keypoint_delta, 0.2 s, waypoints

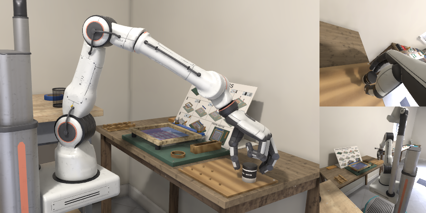R 306 403 1061, 0 100 -1, 98 0 -20, 60, tips 22 26 177, 34 107 178, 9 107 178, -14 57 94, -30 55 85. Base. Camera 455, 1 20 98, 100 -3 0

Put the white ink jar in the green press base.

R500516500504499498496500500t500500500i500500500m500500500r500500500l501500500 B500500501
